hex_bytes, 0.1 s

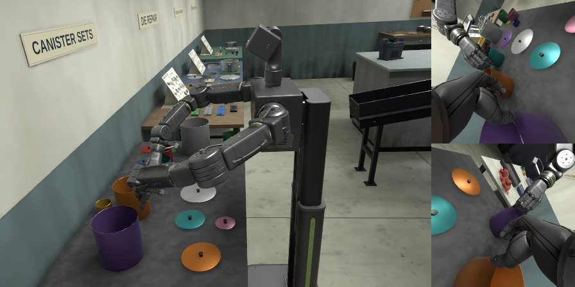R -303 703 1213, -26 97 1, -4 0 -100, 40, tips 12 13 104, 18 65 105, 3 66 105, -10 66 102, -23 68 92. L -308 703 1017, -26 97 1, -3 0 -100, 40, tips 13 -13 104, 18 -65 105, 3 -66 105, -10 -66 102, -23 -68 92. Base. Camera 908, -2 41 91, 100 5 0

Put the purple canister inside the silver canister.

80080080080080080080380080080080080080080080080080080080080080080080080080080080080080780080080080080080080080080080080080080080080091A817878
